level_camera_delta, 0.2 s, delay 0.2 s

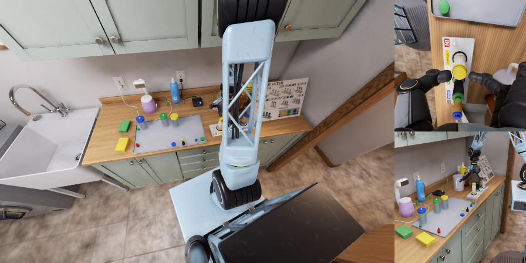R 171 696 610, 0 100 0, -23 0 97, 34, tips 0 -30 158, 30 125 157, 0 28 160, -30 122 160. Camera 1733, 0 81 58, 100 0 0

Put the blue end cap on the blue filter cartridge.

R432496474500521500501t500500500i500499500m500500500r500503498
